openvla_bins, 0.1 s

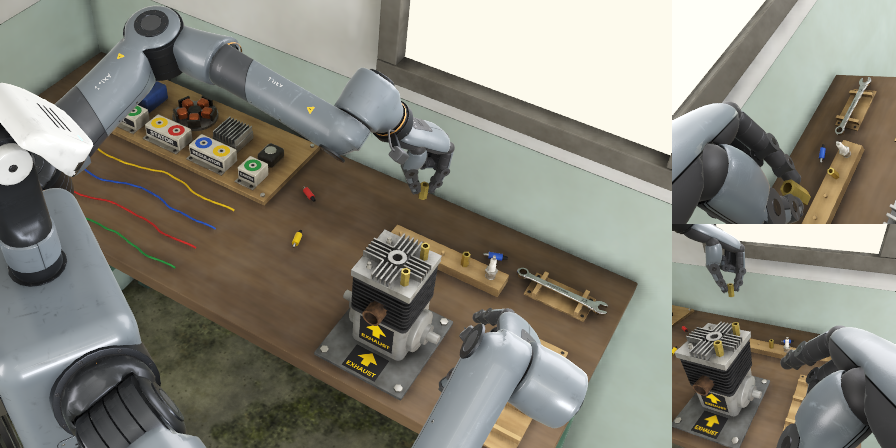R 175 169 1153, -49 35 79, 53 -60 60, 71, tips 16 -13 122, 29 105 124, 6 44 75, -13 40 66. L 143 -65 1408, -2 70 71, -90 30 -33, 1, tips 16 -33 123, 24 -56 125, 6 -45 64, -14 -43 56. Base. Camera 1219, 2 -70 -72

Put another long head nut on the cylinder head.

128 128 128 128 128 128 188 128 128 128 128 128 128 128 128 128 128 128 128 123 131 124 128 117 118 0 128 128 128 128 128 128 128 128 128 128 128 128 128 128 128
